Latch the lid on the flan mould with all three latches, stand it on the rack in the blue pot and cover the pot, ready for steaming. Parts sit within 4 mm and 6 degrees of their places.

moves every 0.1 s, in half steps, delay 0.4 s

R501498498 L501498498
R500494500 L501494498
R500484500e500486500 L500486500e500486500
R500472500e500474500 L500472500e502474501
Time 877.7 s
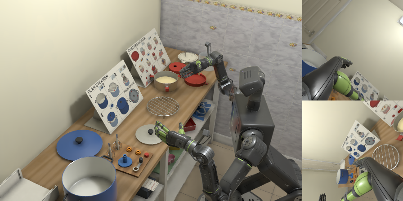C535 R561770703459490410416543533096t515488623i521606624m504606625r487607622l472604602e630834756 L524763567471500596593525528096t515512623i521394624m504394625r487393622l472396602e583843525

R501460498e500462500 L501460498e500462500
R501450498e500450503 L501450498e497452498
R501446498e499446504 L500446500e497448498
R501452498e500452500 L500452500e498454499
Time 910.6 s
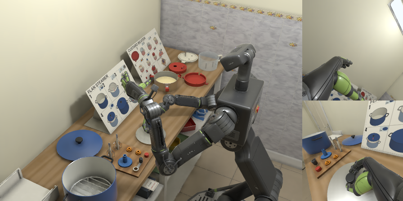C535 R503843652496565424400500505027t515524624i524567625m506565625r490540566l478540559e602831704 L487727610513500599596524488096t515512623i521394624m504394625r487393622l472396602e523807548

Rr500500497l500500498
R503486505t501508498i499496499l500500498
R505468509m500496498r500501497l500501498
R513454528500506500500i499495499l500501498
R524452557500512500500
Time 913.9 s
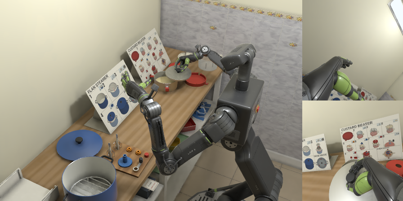C535 R552813782450564442424500565026t515525624i523567625m506564625r490542556l478542551e644804740 L487727610513500599596525488096t515512623i521394624m504394625r487393622l472396602e523807548

hold
hold
hold
R501496498
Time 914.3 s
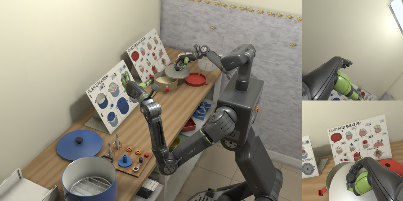C535 R550817793444565448432500574026t515525624i523567625m506564625r490542556l478542551e640803741 L487727610513500599596524488096t515512623i521394624m504394625r487393622l472396602e523807548

hold
hold
hold
hold
R501496496
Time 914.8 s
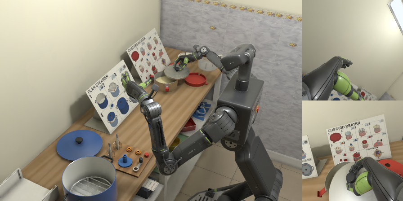C535 R550818793444565449433500574026t515525624i523567625m506564625r490542556l478542551e640804741 L487727610513500599596525488096t515512623i521394624m504394625r487393622l472396602e523807548

R499494494
Rt502510498i499494498m500497499r500501499
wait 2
R480498490496500502500
R458502482493500502500
R436506475493500502500
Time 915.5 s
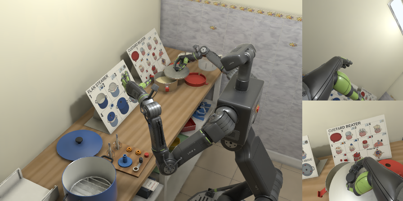C535 R550817792444565449433500574026t515525624i523567625m506564625r490542556l478542551e640804741 L487727610513500599596525488096t515512623i521394624m504394625r487393622l472396602e523807548

R427506473493500502500
R437510476496500502500
R457510484
R480506490499502502500
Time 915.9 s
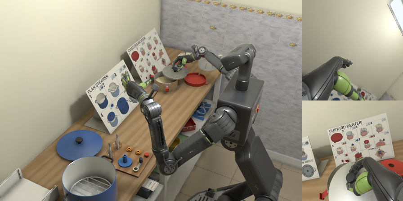C535 R545818791443563447433501574026t515525624i523567625m506564625r490543556l478542551e636804741 L487727610513500599596525488096t515512623i521394624m504394625r487393622l472396602e523807548

hold
R503496500
hold
hold
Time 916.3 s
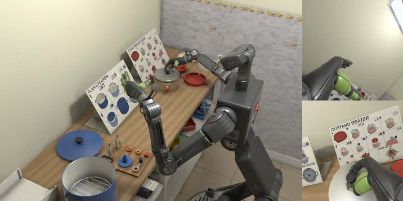C535 R533820787442560445433503574026t515525624i523567625m506564625r490543556l478542551e627806739 L487727610513500599596524488096t515512623i521394624m504394625r487393622l472396602e523807548

hold
hold
hold
R504502498502500497500
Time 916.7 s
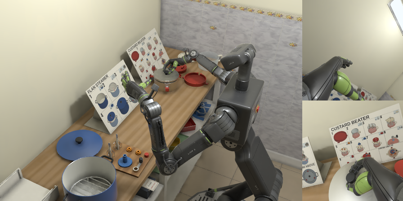C535 R531821786442560445433503574026t515525624i523567625m506564625r490543556l478542551e626806739 L487727610513500599596525488096t515512623i521394624m504394625r487393622l472396602e523807548

R505506497504500495500
R504508498
R504510498
R501510498
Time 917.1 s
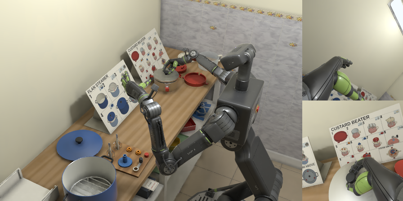C535 R531821786442560445433503574026t515525624i523567625m506564625r490543556l478542551e626806739 L487727610513500599596525488096t515512623i521394624m504394625r487393622l472396602e523807548

R501510498
hold
hold
hold
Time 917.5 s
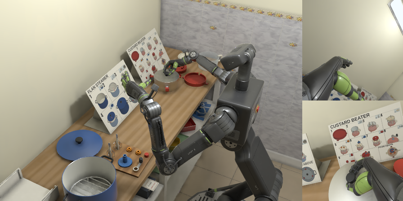C535 R532824786443562446433504574026t515525624i523567625m506564625r490543556l478542551e626806739 L487727610513500599596525488096t515512623i521394624m504394625r487393622l472396602e523807548

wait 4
R506500482t503516496i499491498m499495499r500500501l500500501
R510500465t503522494i499488497m499492498
R514496453i498486496
R515496451i498485496m500491497r500500499l501500500
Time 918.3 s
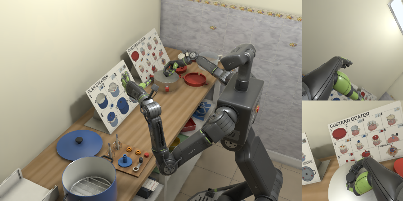C535 R532825786443562446433503574025t515525624i523567625m507564625r490543556l478542551e626807739 L487727610513500599596525488096t515512623i521394624m504394625r487393622l472396602e523807548

R514496450t503520494
R514496450
R513496451i498485496
R514496453
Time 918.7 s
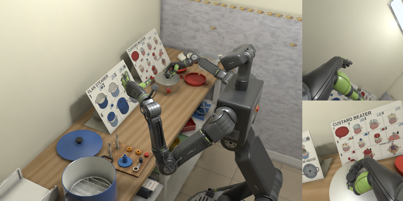C535 R534825779443562446433503574024t515527624i524568625m506564626r490543557l478542552e632810737 L487727610513500599596525488096t515512623i521394624m504394625r487393622l472396602e523807548

R514494453
R514494453e535502494
R514496453e534500496
R513496451
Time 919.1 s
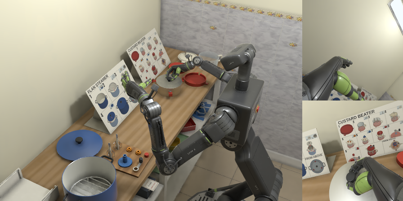C535 R536825769443562446433504574023t515527624i524568625m506563625r490543556l478542551e641813735 L487727610513500599596525488096t515512623i521394624m504394625r487393622l472396602e523807548

R512496456
R510496465
R507498478
hold
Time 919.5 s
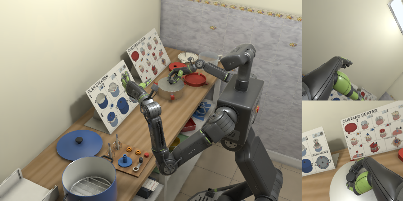C535 R539825760443562446433504574023t515527624i524568625m506563625r490543556l478542551e648814734 L487727610513500599596525488096t515512623i521394624m504394625r487393622l472396602e523807548

hold
hold
Rt502511497i499492498m500496498
Rt500501500i500500501m500500501
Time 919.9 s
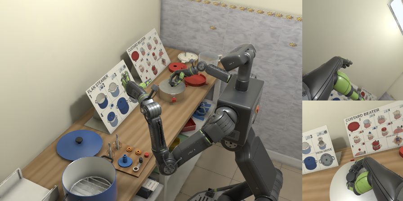C535 R540825753443562446433504574023t515527624i524567625m506563625r490543556l478542551e653814732 L487727610513500599596525488096t515512623i521394624m504394625r487393622l472396602e523807548

Rt500498500i500502500m500502500
Rt500496500i500504500m500504500
Rt500492500i500508499m500512499r500499502l500499501
R501498498502500501500i499508499m500512499r500497503l500498504
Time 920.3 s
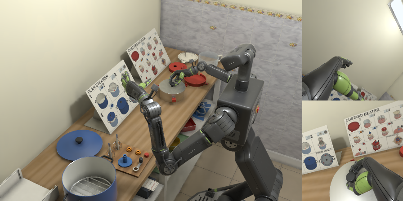C535 R540825754443562446433504574024t515527624i524568625m506563625r490543556l478542551e653814732 L487727610513500599596525488096t515512623i521394624m504394625r487393622l472396602e523807548

Rt500496500i500503500m500511499r500498506l500499503
Rm500503500l501499505
Rm500499500r500500503
Ri500499500m500497500r500500502l501499504
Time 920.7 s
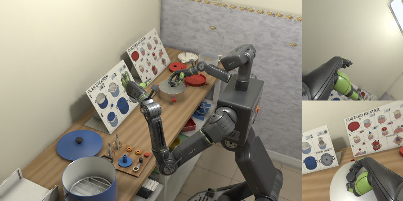C535 R540825753444562445433504574037t515521624i524574625m506572625r490542557l478541552e653814732 L487727610513500599596525488096t515512623i521394624m504394625r487393622l472396602e523807548

Rr500500502
Rr500500502l500500502
Rr500500502
Rr500500502l500500501
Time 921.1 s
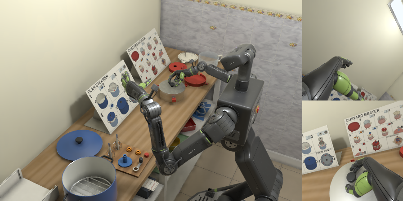C535 R540825753443562446433503574042t515519624i524575626m506576625r490540563l479539557e653814732 L487727610513500599596525488096t515512623i521394624m504394625r487393622l472396602e523807548

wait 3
R506480505t500496500i500504500m500504500
R513460513t500493500i500506500m500506500
R526444523507500501500t500482500i500518500m500517500
R538442530516498502500t500476500i500524500m500524500
R546452536523494506500t500481500
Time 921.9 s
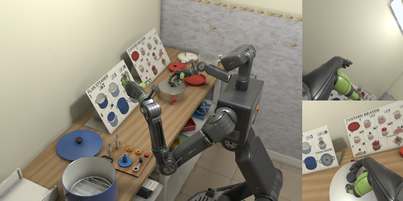C535 R540825753443562446433503574042t515519624i524575625m506576625r490540566l479539560e653814732 L487727610513500599596525488096t515512623i521394624m504394625r487393622l472396602e523807548

R550468539529492508500t500489499m500511500
R554482542532494507500
R556494542532494507500
R555504540533494506500
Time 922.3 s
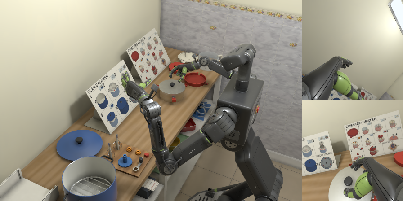C535 R545815758443564449433498574075t515502625i524592626m506592625r490540566l479539560e656809735 L487727610513500599596525488096t515512623i521394624m504394625r487393622l472396602e523807548

R552510538535492507500
R545516533532492507500
R537520527532494507500
R526522518531494506500
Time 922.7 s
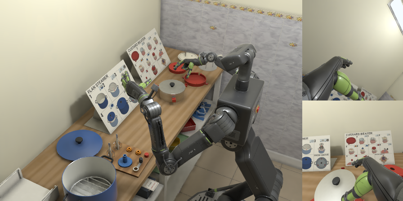C535 R556811768441572462430478568096t515492624i524602625m506603625r490540566l479539560e664808733 L487727610513500599596525488096t515512623i521394624m504394625r487393622l472396602e523807548

R515520510528494507500
R506514505522496504500
R502508501515496504500
R501502498507498501500
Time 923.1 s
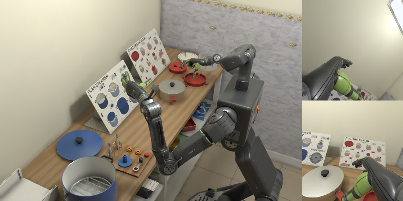C535 R566815776439576478428459556096t515491624i524602625m506603625r490540566l479539560e668813727 L487727610513500599596525488096t515512623i521394624m504394625r487393622l472396602e523807548

hold
hold
hold
hold
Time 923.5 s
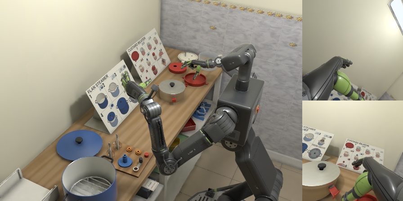C535 R567818778437576488428448547096t515491624i524602625m506603625r490540566l479539560e667818724 L487727610513500599596525488096t515512623i521394624m504394625r487393622l472396602e523807548

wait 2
R492518497
R484540498
R477556497
R472558496
R468552493
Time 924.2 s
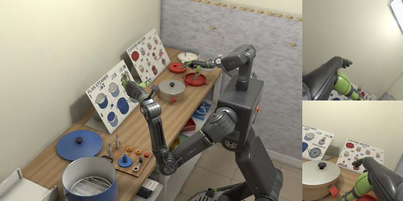C535 R567819778437577489428448546096t515491624i524602625m506603625r490540566l479539560e667818724 L487727610513500599596525488096t515512623i521394624m504394625r487393622l472396602e523807548

R463536492502500501500
R465512493
R472494493
R485476496
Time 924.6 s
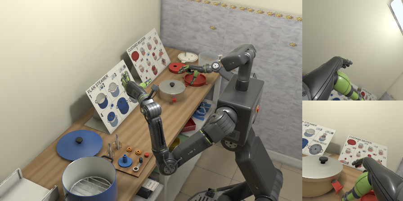C535 R563830778437577488428448546096t515491624i524602625m506603625r490540566l479539560e663822722 L487727610513500599596524488096t515512623i521394624m504394625r487393622l472396602e523807548

R494464495
R496460492t503503501
R491464488t504503501
R487470487
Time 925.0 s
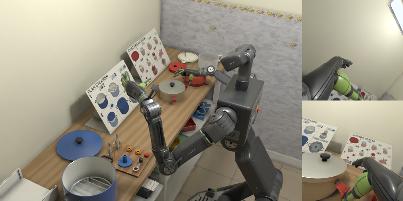C535 R556834777437577489428447545096t514490623i524602625m506603625r490540566l479539560e657824722 L487727610513500599596524488096t515512623i521394624m504394625r487393622l472396602e523807548

R486476489t503502501
hold
R498494496
Rt499499500
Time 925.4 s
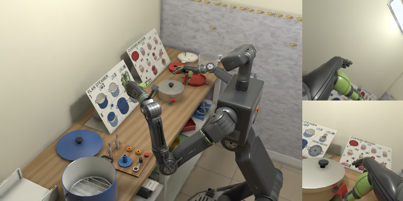C535 R554827776437576489428447545096t514491624i524602625m506603625r490540566l479539560e658822724 L487727610513500599596525488096t515512623i521394624m504394625r487393622l472396602e523807548

hold
hold
Rt499500500
hold
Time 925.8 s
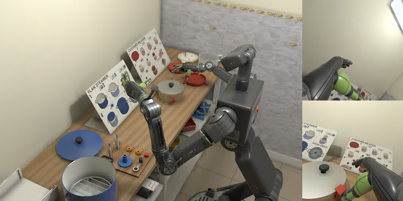C535 R552824774437577489428447545095t517493624i524602625m506603625r490540566l479539560e657821725 L487727610513500599596524488096t515512623i521394624m504394625r487393622l472396602e523807548

hold
R519482505
R534468512
R539462512505496494500
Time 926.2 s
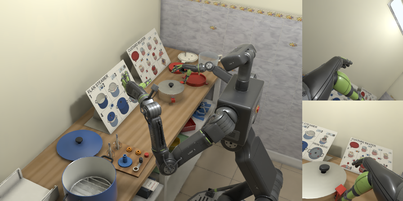C535 R552824774437576489428447545096t516491624i524602625m506603625r490540566l479539560e657821725 L487727610513500599596525488096t515512623i521394624m504394625r487393622l472396602e523807548

R534466509508492486500
R516472505513488480500
R497482498518484474500
R482486491519484472500
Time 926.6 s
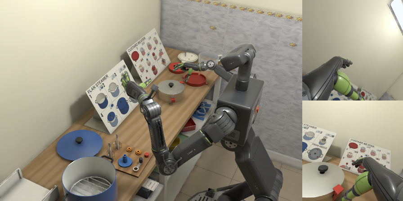C535 R554822775436576489428447545096t515492624i524602625m506603625r490540566l479539560e660820726 L487727610513500599596524488096t515512623i521394624m504394625r487393622l472396602e523807548

R473488486519484472500
R465488483519484472500
R462488480519484472500
R456488478519484472500
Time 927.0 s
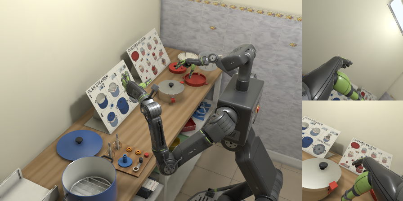C535 R559816777449586492418454534096t515492624i524602625m506603625r490540566l479539560e661811732 L487727610513500599596525488096t515512623i521394624m504394625r487393622l472396602e523807548

R450488476519482472500
R445490472519482472500
R443490473521484473500
R443490473521484473500
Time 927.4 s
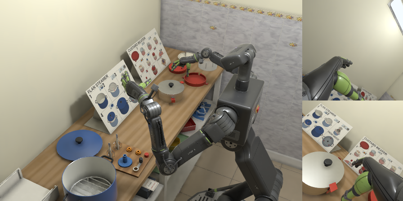C535 R552815774469595500407470519096t515492624i524602625m506603625r490540566l479539560e654801740 L487727610513500599596525488096t515512623i521394624m504394625r487393622l472396602e523807548

R443492473521484473500
R443494473519484472500
R444496471519484472500
R447498474521484473500
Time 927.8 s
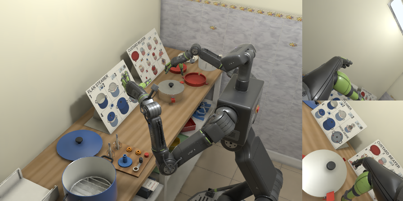C535 R542814770489599511401489504096t515492624i524602625m506603625r490540566l479539560e637798744 L487727610513500599596524488096t515512623i521394624m504394625r487393622l472396602e523807548

R450498476521484473500
R453500476522484472500
R456502478521484470500
R462504480519484472500
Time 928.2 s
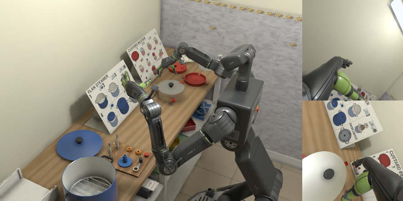C535 R530813765508596525401511492096t515492624i524602625m506603625r490540566l479539560e616794742 L487727610513500599596524488096t515512623i521394624m504394625r487393622l472396602e523807548

R468504483521484473500
R474508487521484473500
R480510490519484472500
R488510493518486474500
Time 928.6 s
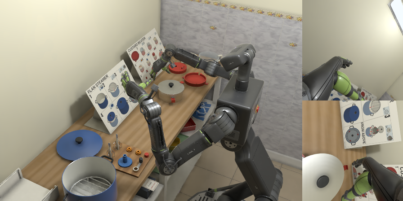C535 R520814761524588541407534484096t515492624i524602625m506603625r490540566l479539560e599789737 L487727610513500599596524488096t515512623i521394624m504394625r487393622l472396602e523807547

R495510496517488478500
R501508498514490483500
R503506500508492486500
R503502500
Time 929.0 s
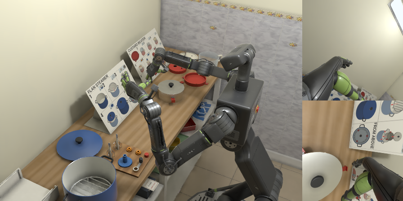C535 R514816759536574557419555480096t515492624i524602625m506603625r490540566l479539560e587784730 L487727610513500599596524488096t515512623i521394624m504394625r487393622l472396602e523807547

R503500500
hold
hold
hold
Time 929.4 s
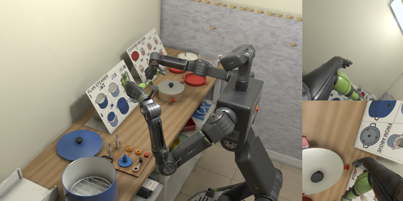C535 R513817759541562567429568480096t515492624i524602625m506603625r490540566l479539560e582782726 L487727610513500599596524488096t515512623i521394624m504394625r487393622l472396602e523807547

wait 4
R504500501
hold
hold
hold
R508518503
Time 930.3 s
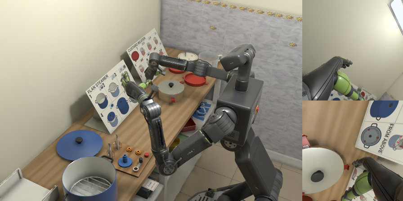C535 R513817759541562567430568480096t515492624i524602625m506603625r490540566l479539560e581782726 L487727610513500599596524488096t515512623i521394624m504394625r487393622l472396602e523807547

R511540509
R513560513
R513566515502500501500
R520560520
R522542527
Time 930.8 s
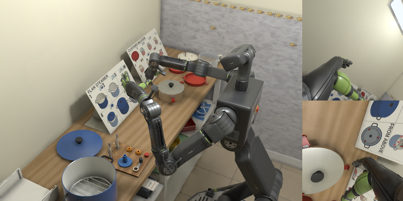C535 R514819759541562567430568480096t515492624i524602625m506603625r490540566l479539560e582783726 L487727610513500599596524488096t515512623i521394624m504394625r487393622l472396602e523807547

R522520530
R519500528
R510478516
R502466504
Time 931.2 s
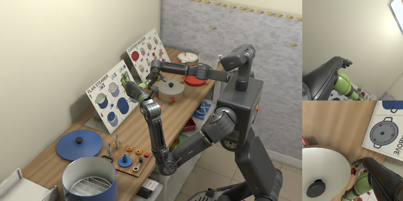C535 R516831762541561567430568481096t515492624i524602625m506603625r490540566l479539560e585790727 L487727610513500599596524488096t515512623i521394624m504394625r487393622l472396602e523807547

R501460496
R505462494
R509466495i499499500
R512472494
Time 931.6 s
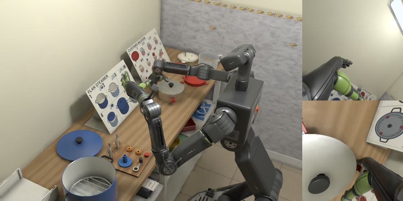C535 R519834768541562567429568481096t515492624i524602625m506603625r490540566l479539560e588790729 L487727610513500599596525488096t515512623i521394624m504394625r487393622l472396602e523807547

R509482495
R506490499500500500500
hold
hold
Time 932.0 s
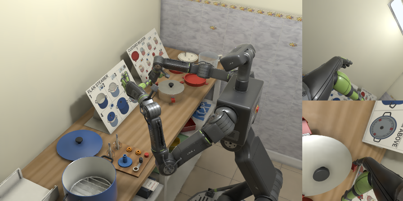C535 R520826767541561567429568481096t515492624i524603625m506603625r490540566l479539560e588788730 L487727610513500599596524488096t515512623i521394624m504394625r487393622l472396602e523807547

R503498500
Ri499498501
hold
Ri499497501
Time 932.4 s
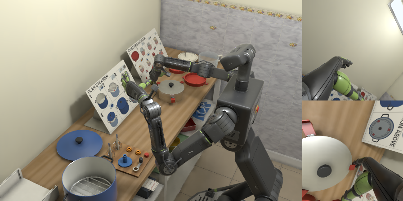C535 R521824766541561567430568481096t515492624i524603625m506603625r490540566l479539560e589787731 L487727610513500599596524488096t515512623i521394624m504394625r487393622l472396602e523807547

hold
Ri500497501
R501496498
R491482493i500497501
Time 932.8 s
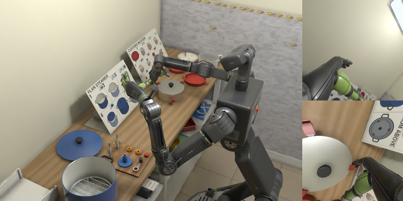C535 R521824766541561567430568481096t515492624i524604625m506603625r490540566l479539560e589787731 L487727610513500599596524488096t515512623i521394624m504394625r487393622l472396602e523807547

R480468484500498500500
R475456473499490502500
R479450466498482503500i500501500
R496452456498474503500i500502499
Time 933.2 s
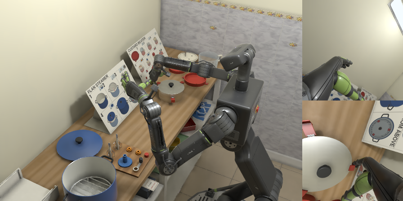C535 R520824766541561567430568481096t515492624i524603625m506603625r490540566l479539560e589787731 L487727610513500599596524488096t515512623i521394624m504394625r487393622l472396602e523807547

R515460451499468504500e533500526
R536472444499466504500
R551476438502464504500
R562484434503464502500
